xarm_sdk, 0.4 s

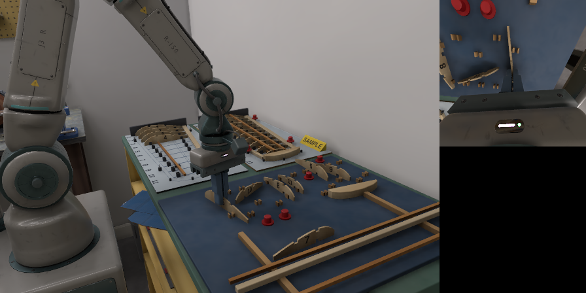R 399 -43 32, 0 0 -100, -97 -23 0, 2. Base. Camera 161 -663 387, 34 88 -34, 92 -39 -7
arm.set_servo_cartesian([399.1, -42.5, 31.6, -179.9, 0.1, -76.8])
arm.set_gripper_position(14)
base.move(0.0, 0.0, 0.0)

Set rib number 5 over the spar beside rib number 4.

arm.set_servo_cartesian([399.5, -37.3, 58.7, -179.9, 0.2, -75.8])
arm.set_gripper_position(0)
